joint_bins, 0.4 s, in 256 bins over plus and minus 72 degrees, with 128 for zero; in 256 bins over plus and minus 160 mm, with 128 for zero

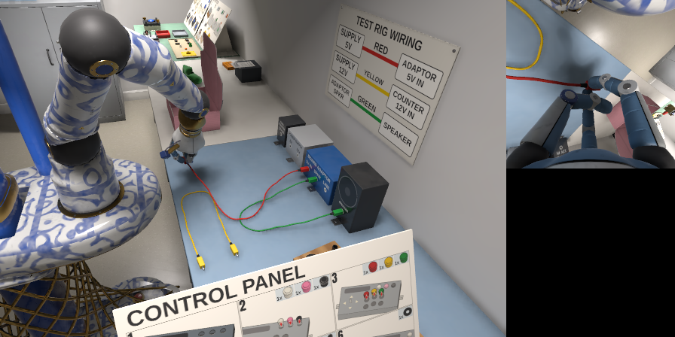R joints 67 38 80 141 -23 35 -66, 318 106 80, -10 40 -91, -8 91 40, 15, tips 0 24 114, 11 -1 141, -12 1 142. Torso joints 534. Base. Camera 230 -736 669, 28 75 -60, 95 -32 4

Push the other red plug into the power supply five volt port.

118 118 116 118 139 114 153 34 128 128 128 128 128 128 128 128 128 128 128 128 128
